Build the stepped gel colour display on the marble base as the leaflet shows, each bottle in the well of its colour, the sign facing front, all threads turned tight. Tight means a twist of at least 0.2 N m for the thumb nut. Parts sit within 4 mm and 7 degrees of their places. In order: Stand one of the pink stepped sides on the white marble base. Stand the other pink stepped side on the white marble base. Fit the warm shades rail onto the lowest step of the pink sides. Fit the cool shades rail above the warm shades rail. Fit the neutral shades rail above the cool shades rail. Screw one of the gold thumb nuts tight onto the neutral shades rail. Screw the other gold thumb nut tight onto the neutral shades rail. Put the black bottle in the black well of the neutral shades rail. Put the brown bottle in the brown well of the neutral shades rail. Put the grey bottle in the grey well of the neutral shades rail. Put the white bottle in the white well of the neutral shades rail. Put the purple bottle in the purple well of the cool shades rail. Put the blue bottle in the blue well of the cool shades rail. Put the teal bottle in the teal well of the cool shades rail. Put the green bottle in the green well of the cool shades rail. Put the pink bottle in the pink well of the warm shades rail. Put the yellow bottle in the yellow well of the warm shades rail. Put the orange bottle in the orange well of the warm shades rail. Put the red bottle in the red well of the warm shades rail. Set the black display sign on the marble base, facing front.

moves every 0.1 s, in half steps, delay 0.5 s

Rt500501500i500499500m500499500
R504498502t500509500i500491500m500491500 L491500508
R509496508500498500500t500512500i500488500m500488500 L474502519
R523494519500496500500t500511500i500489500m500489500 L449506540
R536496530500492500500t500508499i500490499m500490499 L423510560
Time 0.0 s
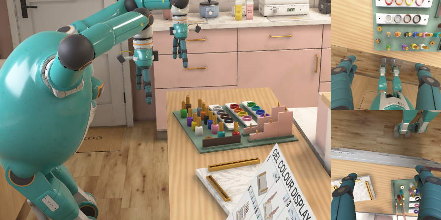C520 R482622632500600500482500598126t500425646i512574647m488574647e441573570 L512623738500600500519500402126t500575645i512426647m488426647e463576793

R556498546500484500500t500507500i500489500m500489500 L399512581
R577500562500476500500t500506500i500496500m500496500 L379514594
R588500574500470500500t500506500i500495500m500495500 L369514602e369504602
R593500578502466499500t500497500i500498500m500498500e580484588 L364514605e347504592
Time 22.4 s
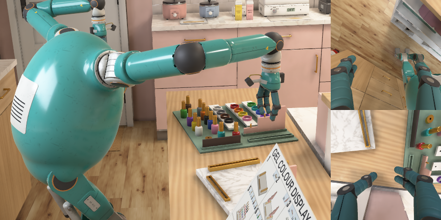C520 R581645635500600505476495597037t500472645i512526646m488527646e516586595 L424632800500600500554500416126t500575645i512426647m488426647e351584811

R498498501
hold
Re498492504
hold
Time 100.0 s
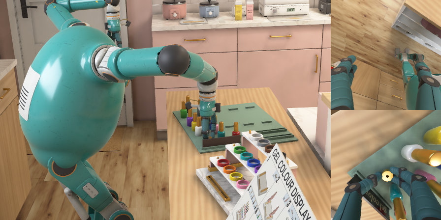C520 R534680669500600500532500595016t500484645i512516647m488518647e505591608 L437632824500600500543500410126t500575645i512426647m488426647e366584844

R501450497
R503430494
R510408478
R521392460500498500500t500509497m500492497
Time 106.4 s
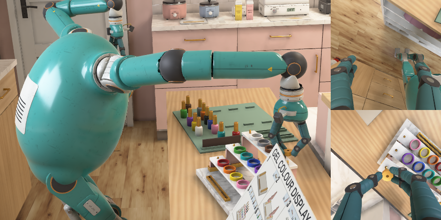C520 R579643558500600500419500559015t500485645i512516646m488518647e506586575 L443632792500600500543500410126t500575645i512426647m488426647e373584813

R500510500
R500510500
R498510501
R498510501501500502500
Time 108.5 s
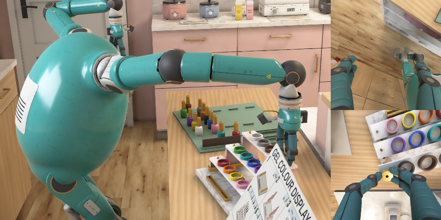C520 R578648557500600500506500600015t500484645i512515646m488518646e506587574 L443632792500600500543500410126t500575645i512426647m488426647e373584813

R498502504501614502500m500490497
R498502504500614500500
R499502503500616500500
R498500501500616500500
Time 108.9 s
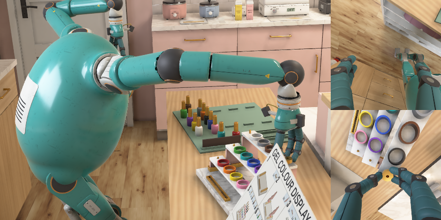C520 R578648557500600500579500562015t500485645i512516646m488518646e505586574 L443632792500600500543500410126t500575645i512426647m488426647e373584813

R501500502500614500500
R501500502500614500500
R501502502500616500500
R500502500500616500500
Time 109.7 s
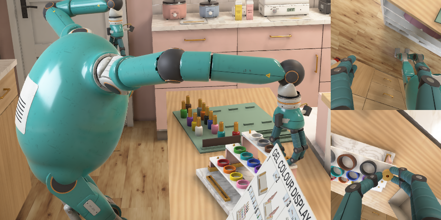C520 R578648559500600500551500414015t500485645i512516646m488518646e505586574 L443632792500600500543500410126t500575645i512426647m488426647e373584813

R501500497500614500500
R500500496500614500500
R500500496500600500500i500495498m500493497
R501500497500558500500
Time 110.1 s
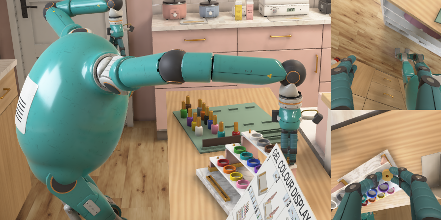C520 R579648558500600501469500405015t500484645i512515646m488517646e506587574 L443632792500600500543500410126t500575645i512426647m488426647e373584813

R500500500500520500500t500509497m500493498
Rt500507498i500497499m500495499
hold
Rt500504499i500498500m500496499
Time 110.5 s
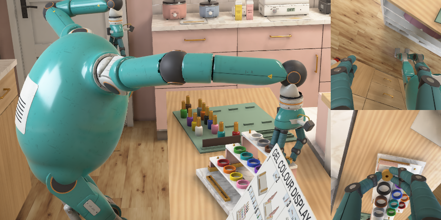C520 R579648558500600500408500460015t500484646i512515646m488517646e506587574 L443632792500600500543500410126t500575645i512426647m488426647e373584813

Rt500501500i500499500m500499500
R500498500500494500500t500499500i500501500m500501500
R500492500500476500500t500498500i500502500m500502500
R498490501500452500500t500497499i500504499m500504499
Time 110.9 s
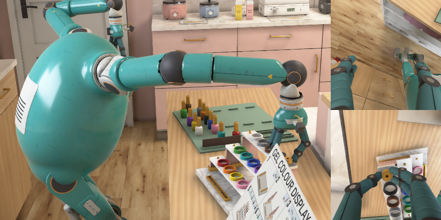C520 R579648558500600500401500486016t500484646i512515646m488517646e507588574 L443632792500600500543500410126t500575645i512426647m488426647e373584813

R497490502500420500500t500496499i500504499m500504499
R497494502500398500500i500503500
R497498502500388500500m500499500
R498498501500384500500t500498500m500499501
R498498501500384500500i500501500
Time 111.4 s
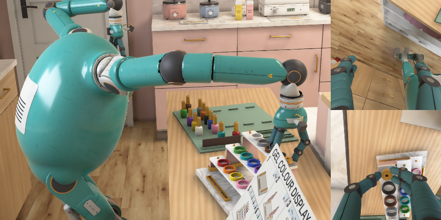C520 R579647558500600500404500473020t500481646i512517646m488519647e507588574 L443632792500600500543500410126t500575645i512426647m488426647e373584813

R497500499500384500500m500501500
R497500499500386500500i500501500m500501500
R497500499500386500500
R499500498500384500500
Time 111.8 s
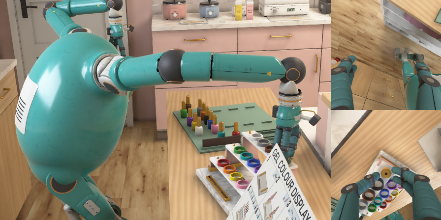C520 R578646558500600500448500415026t500478645i512521646m488522646e506587574 L443632792500600500543500410126t500575645i512426647m488426647e373584813

R500500500500384500500
R500502500500384500500
R499500498500386500500
R499500498500386500500
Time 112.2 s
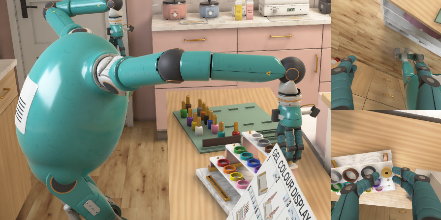C520 R578646558500600500530500405028t500477645i512521646m488522646e505586574 L443632792500600500543500410126t500575645i512426647m488426647e373584813

R499500498500384500500
R501500497500384500500
R501500497500384500500
R502500499498386501500
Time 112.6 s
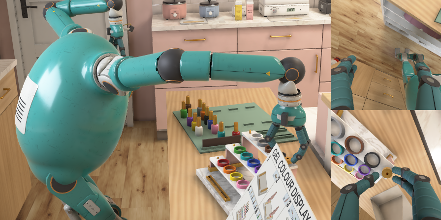C520 R578646558500600500592500461028t500477645i512521646m488522646e505586574 L443632792500600500543500410126t500575645i512426647m488426647e373584813

R502500499499386498500
R502500499500384500500
R501500497500384500500
R503500501500384500500
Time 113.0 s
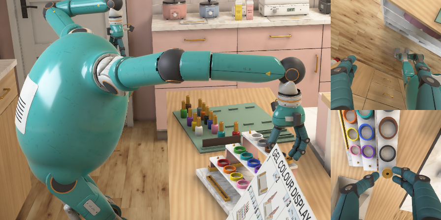C520 R578646557500600501590500544028t500477645i512521646m488522646e505586574 L443632792500600500543500410126t500575645i512426647m488426647e373584813

R503500501500386500500
R501500502498386501500
R501500502500384500500
R501500502500384500500
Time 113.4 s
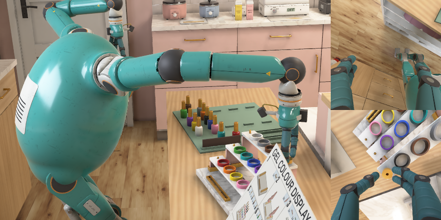C520 R578646557500600500526500597028t500477645i512521646m488522646e506586574 L443632792500600500543500410126t500575645i512426647m488426647e373584813

R501502502500400500500
R500500500500442500500
R500500500500480500500
hold
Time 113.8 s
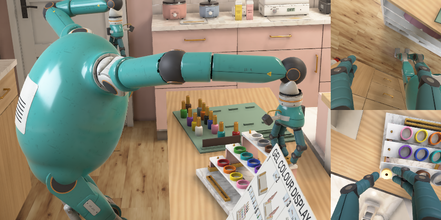C520 R579646557500600500444500583028t500477645i512521646m488522646e506587574 L443632792500600500543500410126t500575645i512426647m488426647e373584813

hold
R502506499t500505500i500496500m500496500
R502512499500504500500
R500512500500512500500t500505500m500496500
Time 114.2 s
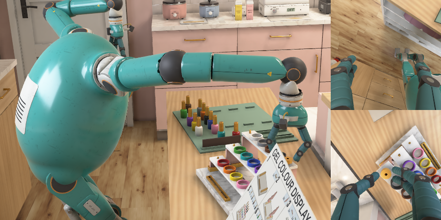C520 R579646557500600500408499539028t500477645i512521646m488522646e506587574 L443632792500600500543500410126t500575645i512426647m488426647e373584813

R500506500499528498500t500505500i500496500m500495500
R500502500499564498500t500499500i500496500m500499500
R500500500500596500500t500499500m500501500
R499500498502612499500t500502499i500501500m500499499
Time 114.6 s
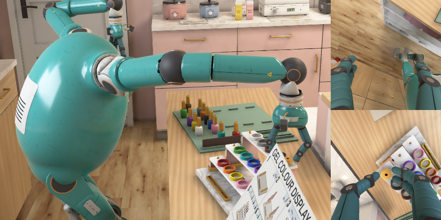C520 R579647557500600500408499539024t500479645i512520646m488521646e506587574 L443632792500600500543500410126t500575645i512426647m488426647e373584813

R497500499502616499500t500507498i500500499m500495499
R498500501500618500500t500510497i500496499m500492498
R500500500500618500500t500511496i500494498m500490497
R498500501500616500500
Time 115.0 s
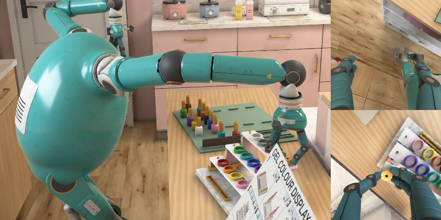C520 R579648557500600500426500568019t500481646i512516646m488518647e506587574 L443632792500600500543500410126t500575645i512426647m488426647e373584813

R498500501502616499500t500509497m500489497
R498500501500616500500
R497500499500616500500
R498500501500618500500
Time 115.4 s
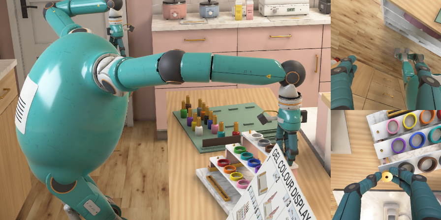C520 R578648557500600500504500600016t500483645i512515646m488519647e506587574 L443632792500600500543500410126t500575645i512426647m488426647e373584813

R498500501500618500500
R499500503502618499500
R498500501502616499500
R498500501500616500500
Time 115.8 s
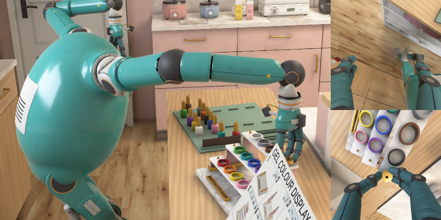C520 R578648558500600500578500563015t500484645i512514645m488519647e505586574 L443632792500600500543500410126t500575645i512426647m488426647e373584813

R498502501500618500500
R500502500500618500500
R499502498501616502500
R499502498503616501500
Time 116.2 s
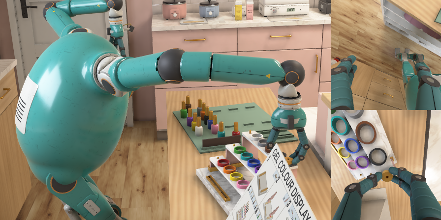C520 R578648558500600500598500481015t500484645i512514646m488519647e505586574 L443632792500600500543500410126t500575645i512426647m488426647e373584813

R497502499500618500500
R497502499500618500500
R498502497500616500500
R498502497500616500500
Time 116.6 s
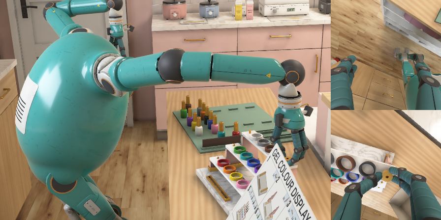C520 R579648558500600500549499413015t500484645i512515646m488519647e505586574 L443632792500600500543500410126t500575645i512426647m488426647e373584813

R499502498500618500500
R499502498502618499500
R499502498502610499500
R499500498500568500500
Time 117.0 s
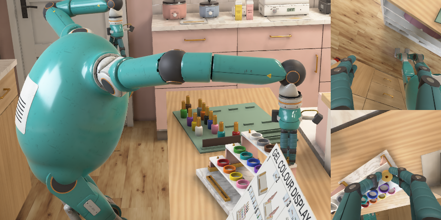C520 R579648558500600500465500406015t500484645i512514645m488518647e506587574 L443632792500600500543500410126t500575645i512426647m488426647e373584813

R499500498500524500500
hold
hold
Rt500507497i500498499m500492497
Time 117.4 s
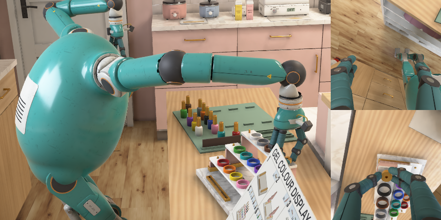C520 R579648558501600500406500465015t500483646i512514645m488518647e506587574 L443632792500600500543500410126t500575645i512426647m488426647e373584813

R500498500500498500500t500502499i500499500m500497499
R500494500500482500500t500499500i500501500m500501500
R501490502500458500500t500498500i500502500m500502500
R501488502500426500500t500497500i500504500m500504500
R499492503498400501500t500496500i500505500m500505500
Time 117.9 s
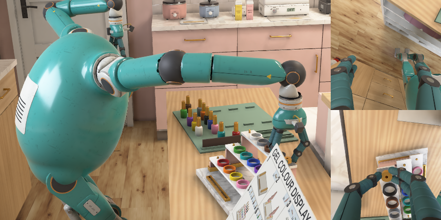C520 R579648558501600500401500485015t500483646i512514645m488518647e506587574 L443632792500600500543500410126t500575645i512426647m488426647e373584813

R497496502498388501500m500503500
R498498501498384501500
R498500501500384500500i500502501
R498502501501386502500i500502501m500499500
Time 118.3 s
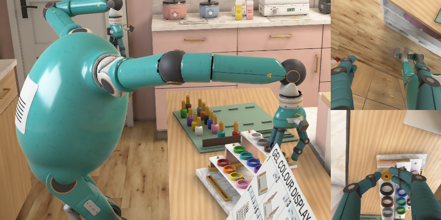C520 R579647558500600500407500464019t500481646i512515645m488520647e506587574 L443632792500600500543500410126t500575645i512426647m488426647e373584813

R497500499498386501500i500502501
R497500499500384500500m500499499
R497500499500384500500i500501500
R499500498500386500500
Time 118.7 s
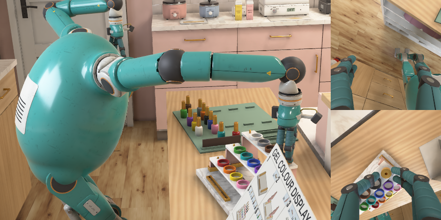C520 R579646558500600500464500407027t500477646i512519646m488523647e506587574 L443632792500600500543500410126t500575645i512426647m488426647e373584813

R499500498498386501500
R499500498498384501500
R499500498500384500500
R501500497500384500500
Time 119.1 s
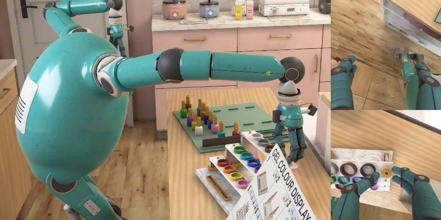C520 R578646558500600500547500412027t500477646i512521647m488522647e505586574 L443632792500600500543500410126t500575645i512426647m488426647e373584813

R501500497498386501500
R502500499498386501500
R502500499500384500500
R502500499501384502500
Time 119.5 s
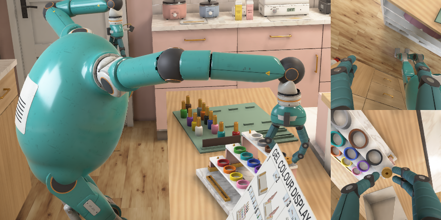C520 R578646558500600500597500477027t500477646i512522647m488522646e505586574 L443632792500600500543500410126t500575645i512426647m488426647e373584813

R502500499498386501500
R502500499498386501500
R500500500500384500500
R501500502500384500500
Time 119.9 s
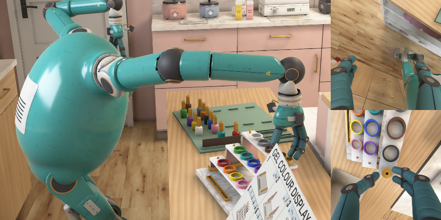C520 R578646557500600500581500558027t500477646i512522647m488522646e505586574 L443632792500600500543500410126t500575645i512426647m488426647e373584813

R503500501498384501500
R503500501498384501500
R503500501500384500500
R500500500500394500500
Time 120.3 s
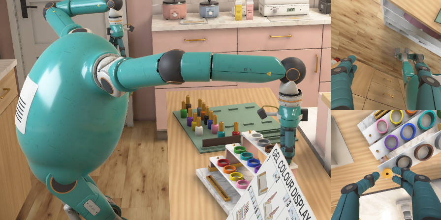C520 R579646557500600500509500600027t500477646i512522647m488522646e506587574 L443632792500600500543500410126t500575645i512426647m488426647e373584813

R500500500500434500500
R500500500500476500500
hold
R500500500500500500500
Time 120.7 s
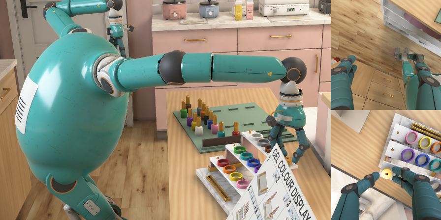C520 R579646557500600500430500572027t500477646i512522647m488522646e506588574 L443632792500600500543500410126t500575645i512426647m488426647e373584813

R500502500t500505500i500496500m500497500
R501508502t500506500i500495500m500496500
R499512503500502500500t500506500m500496500
R500510500500512500500t500506500i500495500m500496500
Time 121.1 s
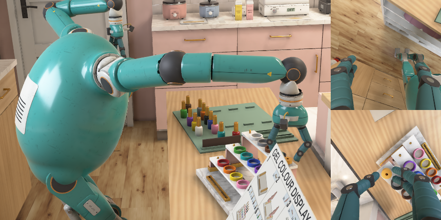C520 R579646557500600500408500539027t500477646i512522647m488522646e506588574 L443632792500600500543500410126t500575645i512426647m488426647e373584813

R499506498500528500500t500502499i500499500m500501500
R498504501500562500500t500505498i500497499m500497499
R498504501500596500500t500508496i500495498m500494498
R499502498500614500500t500510496i500494498m500491497
R499500498502616499500
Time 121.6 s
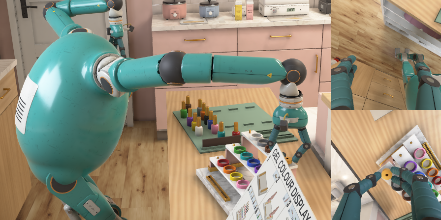C520 R579647558500600500408500539020t500482646i512518647m488519646e506588574 L443632792500600500543500410126t500575645i512426647m488426647e373584813

R500500500502616499500
R498500501500616500500
R498500501500618500500
R498500501500618500500
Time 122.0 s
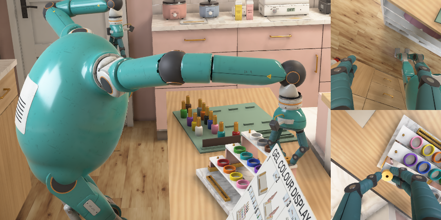C520 R579648557500600500433500574017t500484645i512516646m488519646e506587574 L443632792500600500543500410126t500575645i512426647m488426647e373584813

R498500501500616500500
R498500501500616500500
R500500500502616499500
R500500500502618499500
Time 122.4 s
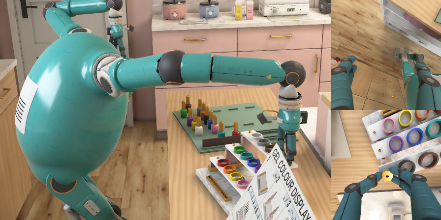C520 R578648557500600500513500599016t500484645i512516646m488519646e506587574 L443632792500600500543500410126t500575645i512426647m488426647e373584813

R499500503500618500500
R499500503500618500500
R500500500500616500500
R500500500500616500500
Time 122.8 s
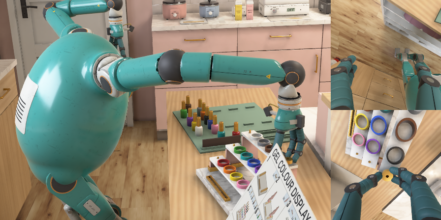C520 R578648558500600500584500554015t500484645i512516646m488519646e505587574 L443632792500600500543500410126t500575645i512426647m488426647e373584813

R501500502500616500500
R500500500500618500500
R500500500500618500500
R500500500500616500500
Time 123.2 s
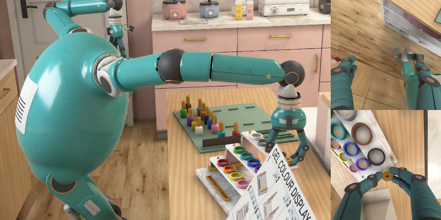C520 R578648558500600500596500471015t500485645i512516646m488519646e505586574 L443632792500600500543500410126t500575645i512426647m488426647e373584813

R500502500500616500500
R499502498502616499500
R499502498502618499500
R500500496500618500500
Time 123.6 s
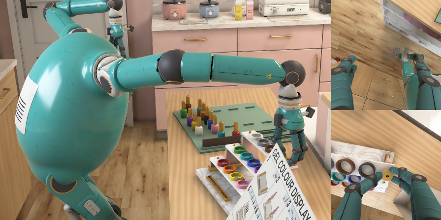C520 R579648558500600500540500408015t500485645i512516646m488518646e506587574 L443632792500600500543500410126t500575645i512426647m488426647e373584813

R498502497500616500500
R499502498500608500500
R499500498501570502500
hold
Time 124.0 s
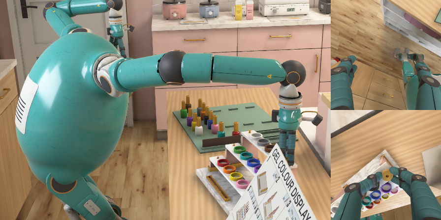C520 R579648558500600500457500410015t500484645i512516646m488518646e506587574 L443632792500600500543500410126t500575645i512426647m488426647e373584813

R498500501500504500500
hold
hold
Rt500507498i500497499m500495499
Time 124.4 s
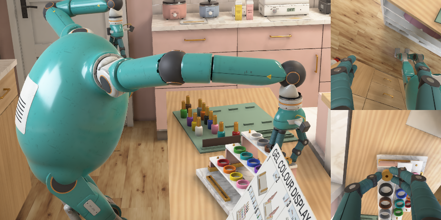C520 R579648558500600500404500473015t500484645i512515646m488518646e506588574 L443632792500600500543500410126t500575645i512426647m488426647e373584813

R499498498500496500500t500502499i500499499m500498499
R500494500500480500500t500499500i500501500m500501500
R498488501500458500500t500498500i500502500m500502500
R499488503500426500500t500497500i500503500m500503500
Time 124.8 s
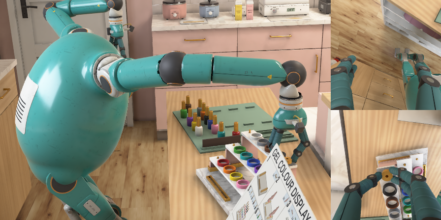C520 R579648558500600500401500485015t500484645i512515646m488518646e506588574 L443632792500600500543500410126t500575645i512426647m488426647e373584813

R499492503500398500500t500497500i500504500m500504500
R498498501500388500500i500503500m500501500
R498498501498386501500t500498500i500503500
R498500501498384501500m500499500
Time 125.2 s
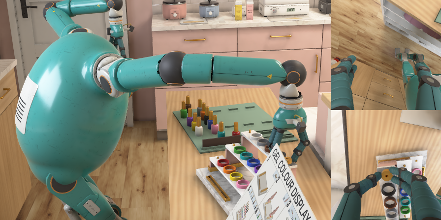C520 R579648558500600500403500475018t500482646i512516646m488519646e506588574 L443632792500600500543500410126t500575645i512426647m488426647e373584813

R498500501500384500500t500499500m500500501
R499500498500384500500t500499500
R499500498500384500500i500501501
R497500499500386500500m500501500
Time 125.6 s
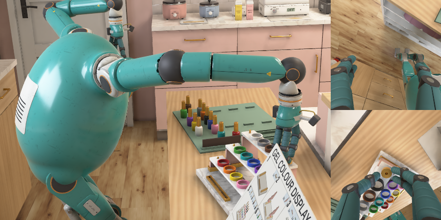C520 R579646558500600500445500416025t500479646i512520646m488522646e506587574 L443632792500600500543500410126t500575645i512426647m488426647e373584813

R497500499498386501500
R499500498498386501500
R499500498500384500500
R501500497500384500500
